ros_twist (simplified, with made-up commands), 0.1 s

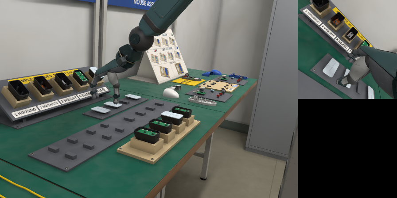R 56 -707 48, 0 -1 -100, -2 -100 1, 69, tips 15 5 124, 23 89 126, 7 89 125. Base. Camera 782 -169 310, -86 -44 -28, -48 88 8

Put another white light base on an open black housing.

twist: {linear: {x: -0.020, y: 0.003, z: -0.001}, angular: {x: 0.01, y: -0.02, z: 0.00}}
gripper: {position: 0.069}
thumb: {thumb_x: 0.000, thumb_y: 0.000, thumb_z: 0.000}
index: {index_x: 0.000, index_y: 0.000, index_z: 0.000}
middle: {middle_x: 0.000, middle_y: 0.000, middle_z: 0.000}
cmd_vel: {linear: {x: -0.108, y: 0.000}, angular: {z: 0.00}}
